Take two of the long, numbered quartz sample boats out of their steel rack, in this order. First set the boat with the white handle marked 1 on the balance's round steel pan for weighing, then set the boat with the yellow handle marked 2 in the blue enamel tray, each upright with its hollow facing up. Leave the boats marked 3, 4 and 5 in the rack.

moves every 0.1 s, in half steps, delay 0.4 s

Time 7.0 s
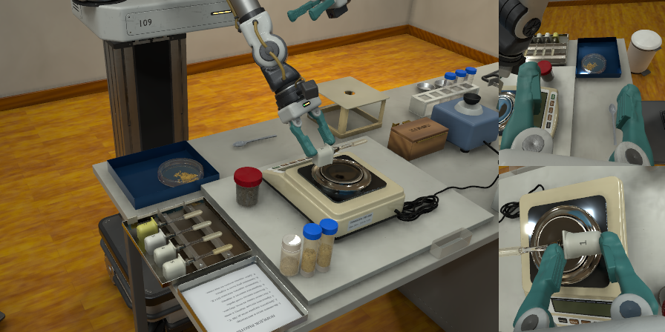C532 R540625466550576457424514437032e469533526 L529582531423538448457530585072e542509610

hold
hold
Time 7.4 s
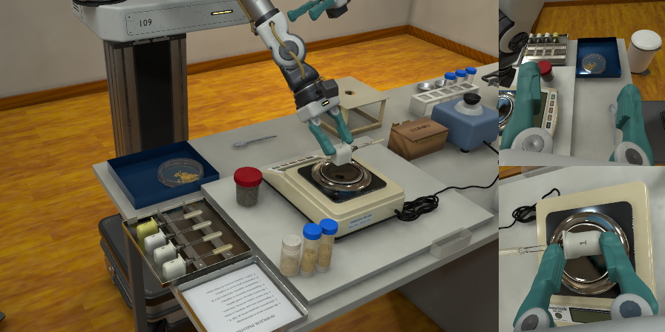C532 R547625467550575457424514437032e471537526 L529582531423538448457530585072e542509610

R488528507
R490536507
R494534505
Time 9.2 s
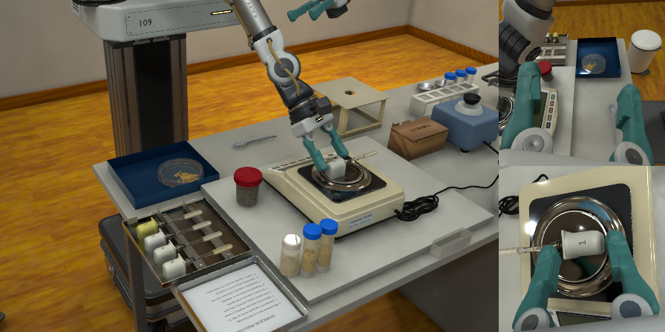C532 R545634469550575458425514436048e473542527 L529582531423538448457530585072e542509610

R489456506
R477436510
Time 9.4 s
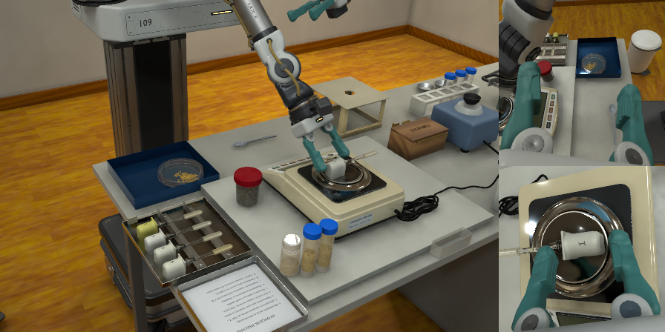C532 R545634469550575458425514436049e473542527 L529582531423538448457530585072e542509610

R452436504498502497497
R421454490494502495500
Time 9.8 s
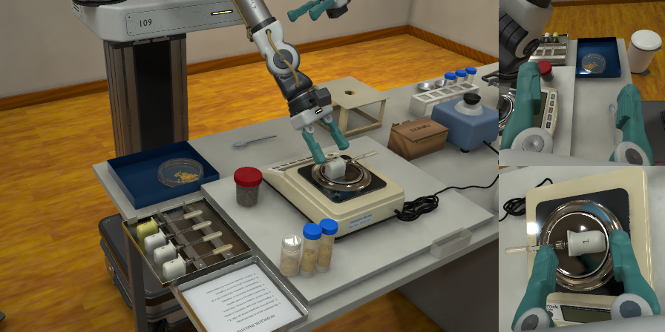C532 R544629469550575458425514436049e473538527 L529582531423538448457530585072e542509610

R388502465492504493500e486484495
R388510465494504495500e485492484
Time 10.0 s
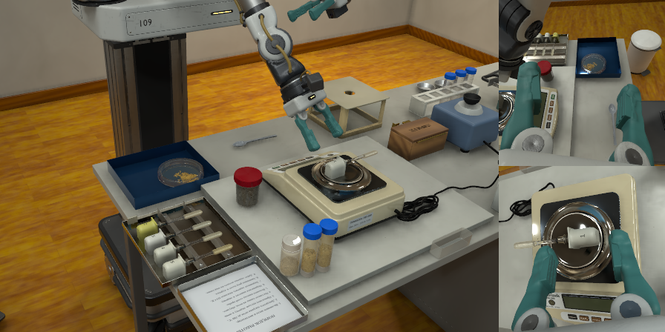C532 R539622469551574456424515436049e471531529 L529582531423538448457530585072e542509610

R389514467496502495500
R390520468498502497500
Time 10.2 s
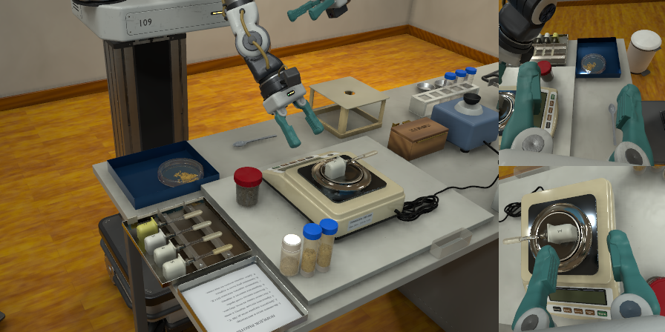C532 R529621467553571454424515436046e470526532 L529582531423538448457530585072e542509610

R390526468500502500500
R393530469502502503500
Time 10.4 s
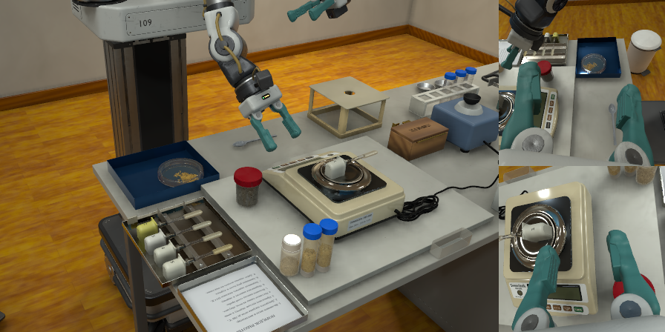C532 R518621463554569451424515437046e468524532 L529582531423538448457530585072e542509610

R393534469505502504500
R392538472506500505500
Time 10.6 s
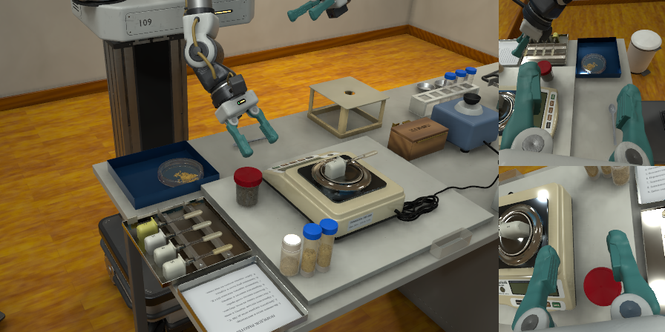C532 R507623460554567450424515437046e466523529 L529582531423538448457530585072e542509610

R396540474508500507500
R396544474510500507500
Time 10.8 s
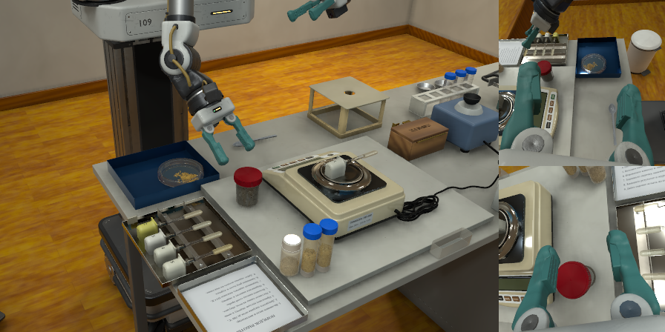C532 R496626457554568450423515438046e464524526 L529582531423538448457530585072e542509610

R401546473510500507500
R404544473510498507500
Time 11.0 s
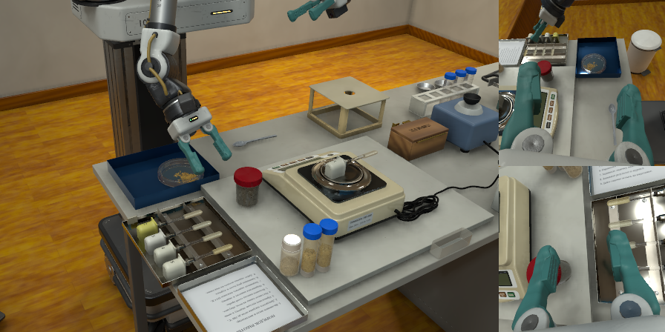C532 R485629454553569451423515439046e461526521 L529582531423538448457530585072e542509610

R421536480509498508500e464532462
R442526487506500505500
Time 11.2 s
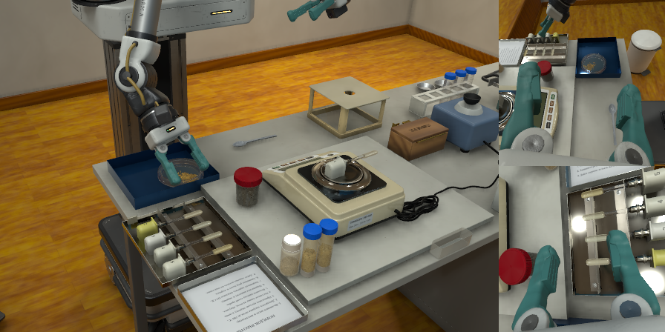C532 R475634451551572453422515439046e458528516 L529582531423538448457530585072e542509610

R470514493502500503500
R486504498501500502500
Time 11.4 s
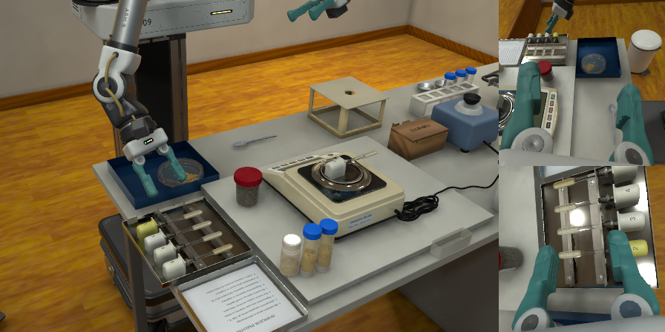C532 R466639448550575456422516439046e455532511 L529582531423538448457530585072e542509610

hold
hold
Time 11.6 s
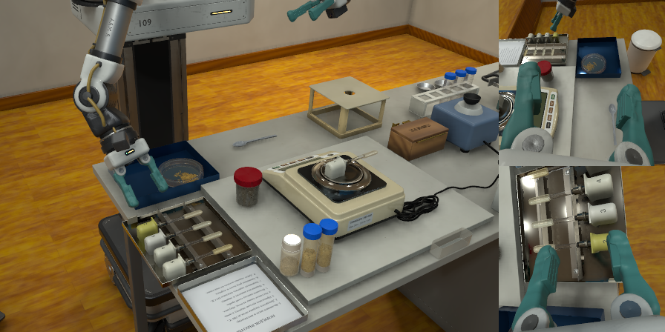C532 R458642446548578459422516439046e451535507 L529582531423538448457530585072e542509610

hold
hold
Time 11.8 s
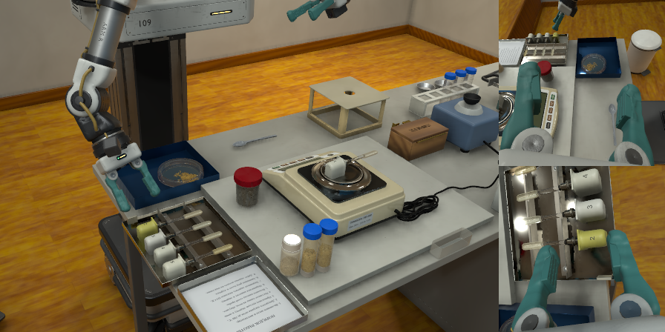C532 R455644445547578459422516439046e449537505 L529582531423538448457530585072e542509610

hold
R501512502
R503526500
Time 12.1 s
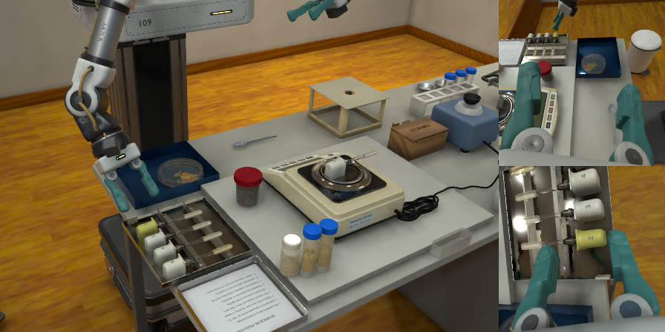C532 R455644445547578459422515439046e449537505 L529582531423538448457530585072e542509610

R504542499
R506550498
R506544498
R503530498
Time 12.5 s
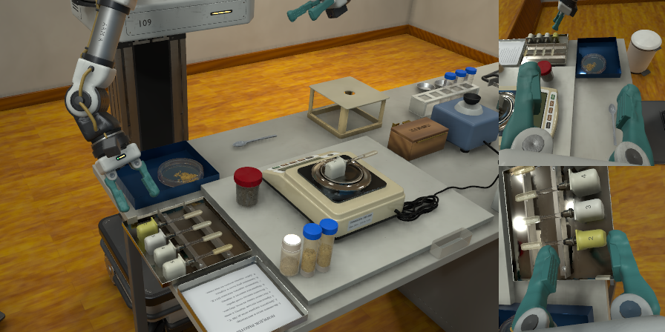C532 R455644445547578459422515439046e449538505 L529582531423538448457530585072e542509610

R502514499
hold
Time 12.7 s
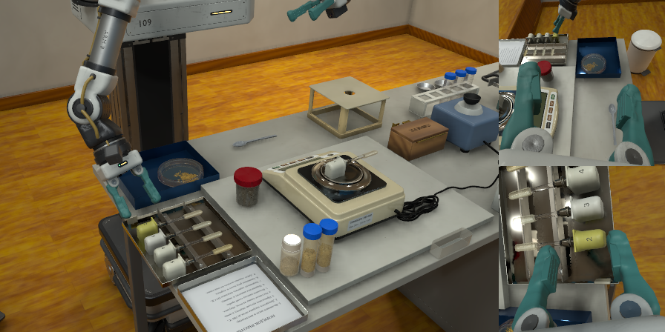C532 R456648445547578460422515439046e449541504 L529582531423538448457530585072e542509610

hold
R498498501500500500482
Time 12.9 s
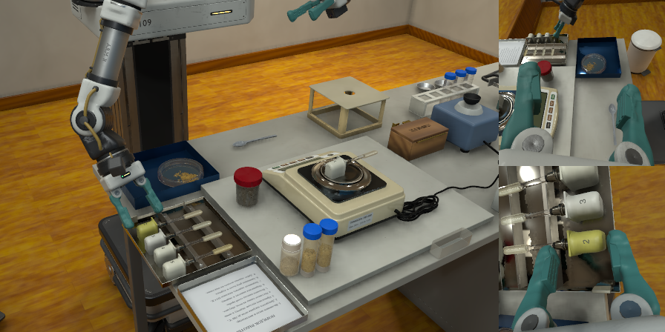C532 R457654445547578460422516439046e449546503 L529582531423538448457530585072e542509610

hold
hold
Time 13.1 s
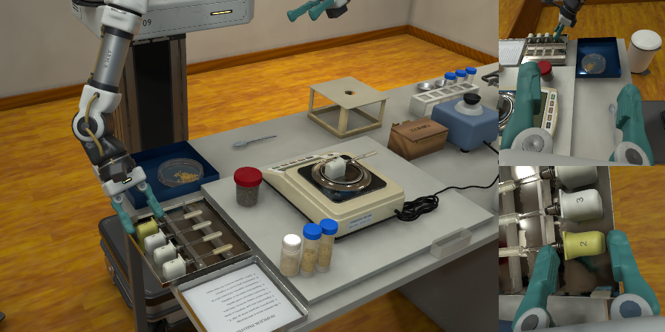C532 R457656444547578460422516439046e449548503 L529582531423538448457530585072e542509610

hold
hold
hold
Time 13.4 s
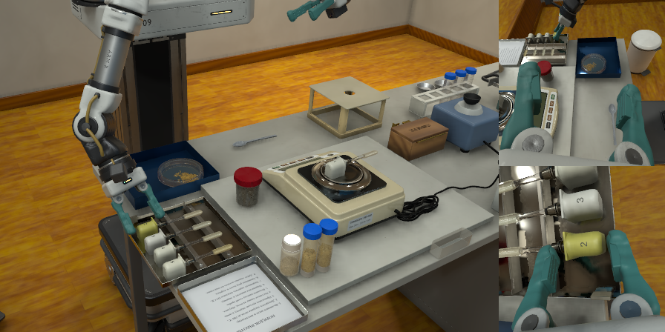C532 R457656444547578460422516439046e449548503 L529582531423538448457530585072e542509610

R498498501500500500493
R498498501500500500504
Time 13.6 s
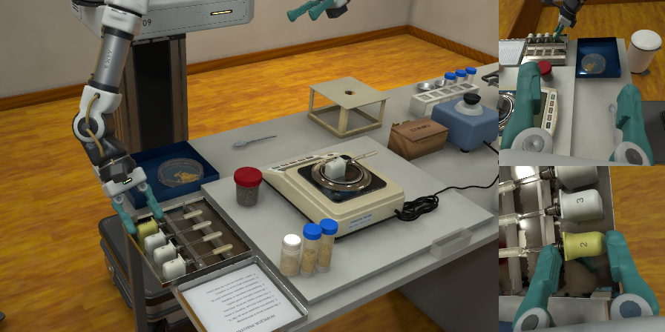C532 R457656444547578460422516439033e449548503 L529582531423538448457530585072e542509610

hold
hold
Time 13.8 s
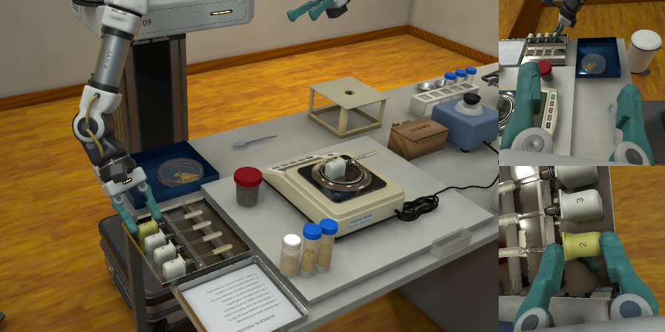C532 R457656444547578460422516439033e449548503 L529582531423538448457530585072e542509610

hold
hold
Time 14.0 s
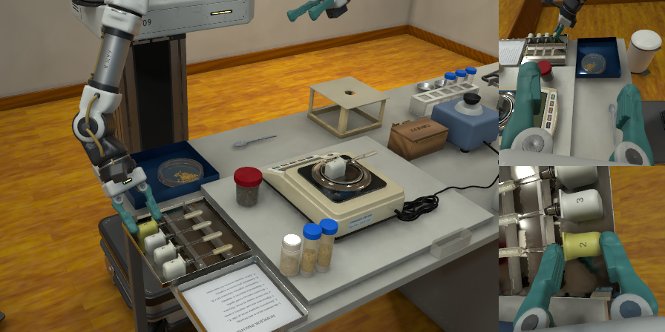C532 R457656444547578460422516439033e449548503 L529582531423538448457530585072e542509610

hold
R498486501
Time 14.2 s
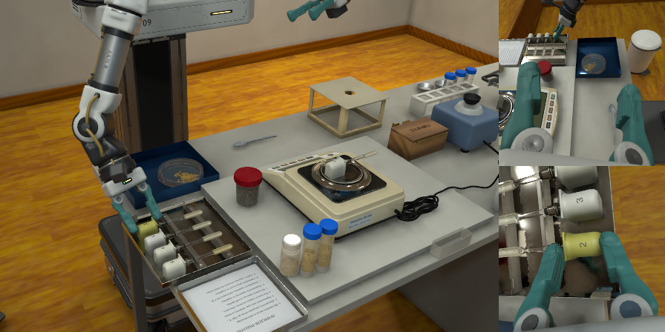C532 R457656444547578460422516439033e449548503 L529582531423538448457530585072e542509610

R498470501
R498448507
R496436518500498500500
R491446550500492500500
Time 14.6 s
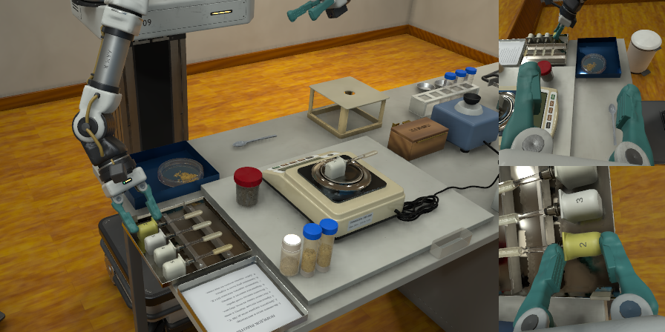C532 R457656444547578460422516439033e449548503 L529582531423538448457530585072e542509610

R483466583500486500500
R479484604500482500500
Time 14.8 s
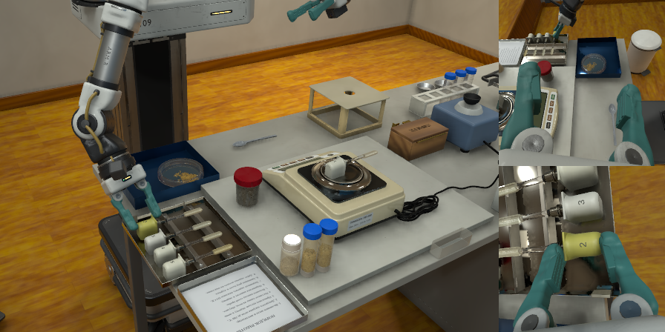C532 R457653444547578460422515439033e449546503 L529582531423538448457530585072e542509610

R480494611502480499500
R480500611502480499500
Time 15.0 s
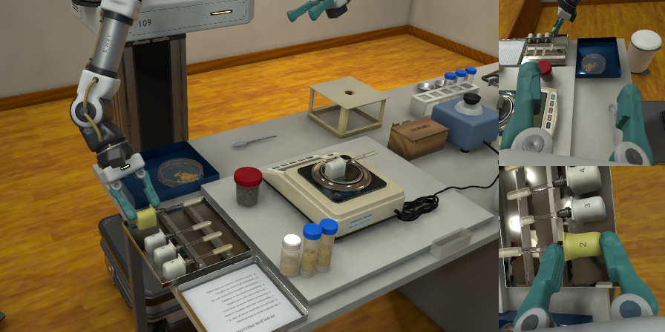C532 R457647446547578460422515439033e450540505 L529582531423538448457530585072e542509610

R476502614502482499500
R476504614500482500500e502500503
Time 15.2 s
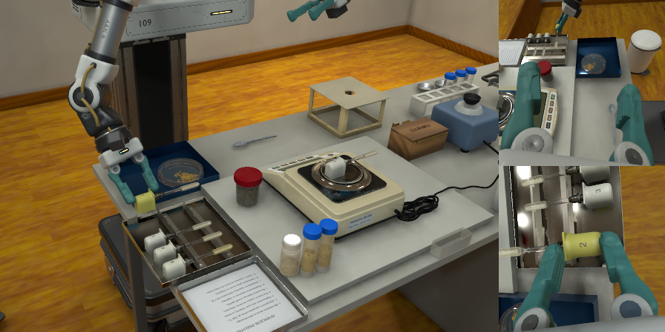C532 R455643453548578461425515436033e451535507 L529582531423538448457530585072e542509610

R478508613500484500500
R479516604502488499500
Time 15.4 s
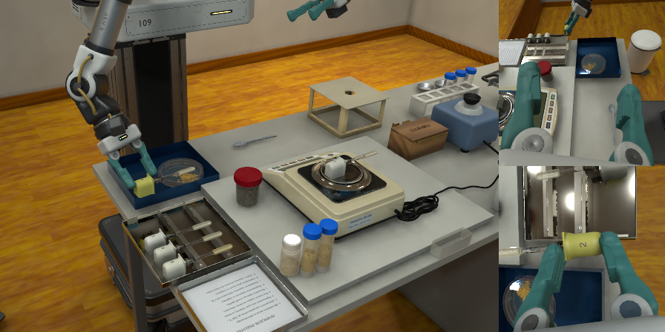C532 R453642464551578464429515431033e452532509 L529582531423538448457530585072e542509610

R480522596502492499500
R485522572e519542495
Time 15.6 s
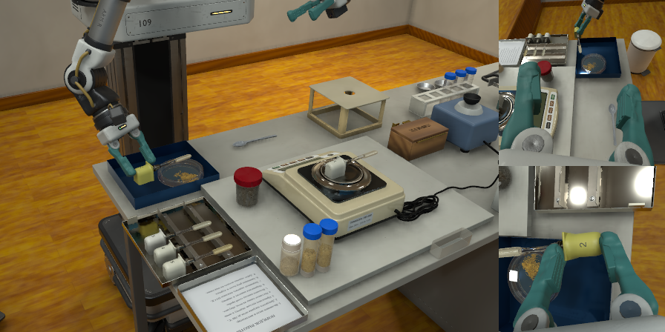C532 R451643475553578468433515427033e453531510 L529582531423538448457530585072e542509610

R490516546e526538505
R494508522500498500500e520524507
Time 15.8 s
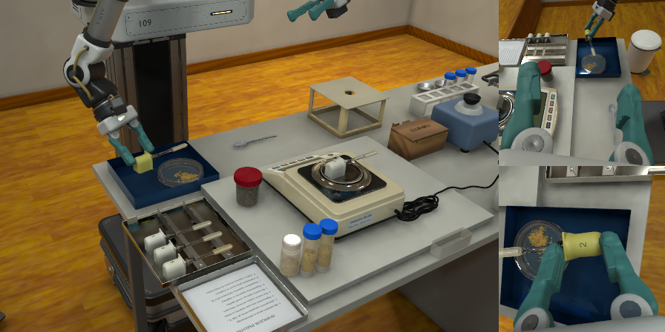C532 R449643486554578470437514424033e453531510 L529582531423538448457530585072e542509610

hold
hold
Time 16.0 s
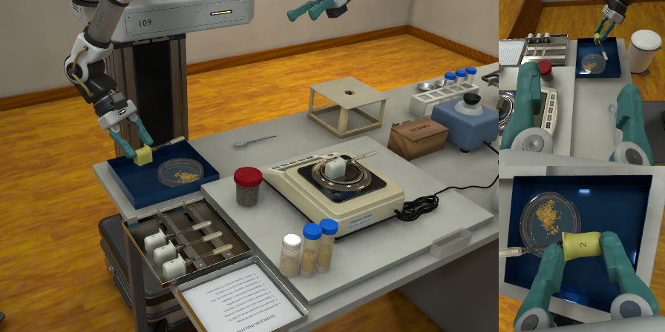C532 R447645496555578472439515422033e454535509 L529582531423538448457530585072e542509610

hold
R496510501e507516500
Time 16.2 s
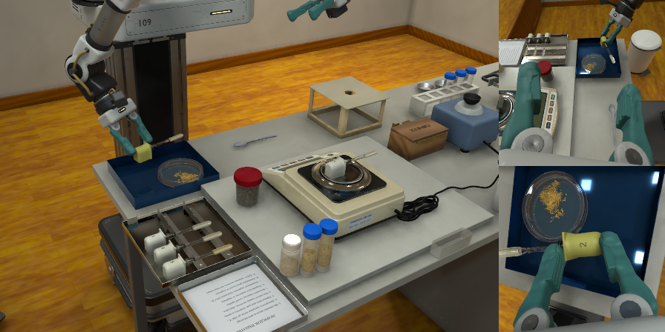C532 R446647501556578472440515422033e456539510 L529582531423538448457530585072e542509610

R496522501e509534498
R492538499e513552497
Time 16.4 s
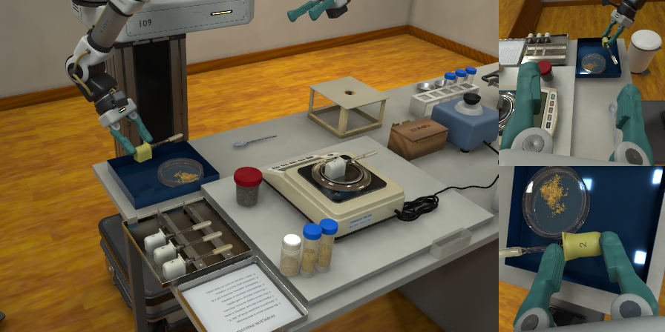C532 R446648502556578473440515421033e457540510 L529582531423538448457530585072e542509610

R492544499e510556497
R492538499e511550501
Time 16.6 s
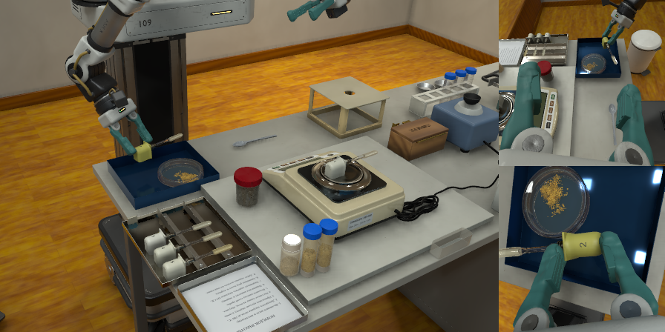C532 R446648502556578473440515421033e457540510 L529582531423538448457530585072e542509610

R496526501e508536504
Re506520505
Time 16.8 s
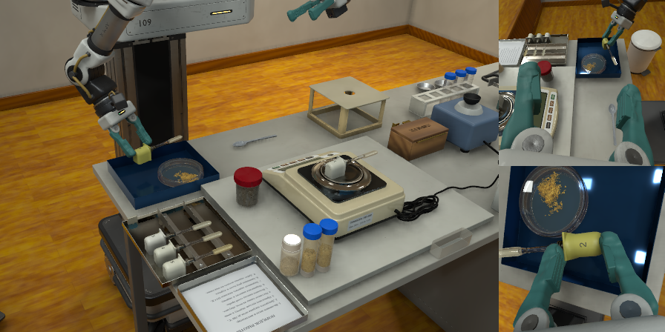C532 R445650502556578473440515421033e458543510 L529582531423538448457530585072e542509610

R498502501
R498500501
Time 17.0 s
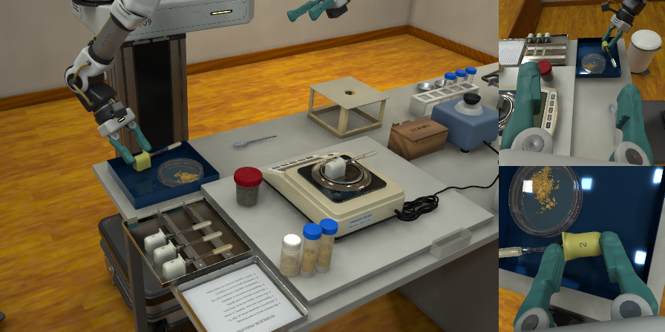C532 R445654501556578473440515421033e459549509 L529582531423538448457530585072e542509610

hold
hold
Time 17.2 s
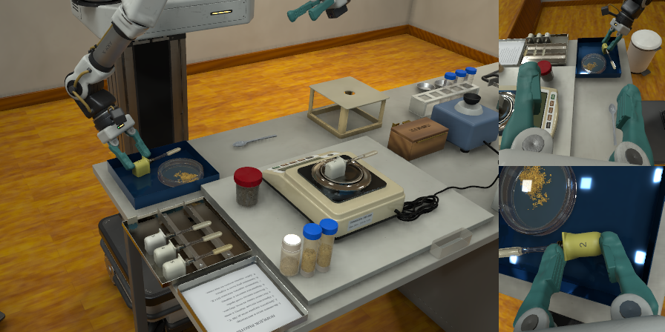C532 R444657501556578473440515421033e460553510 L529582531423538448457530585072e542509610

R498500501500500500516
hold
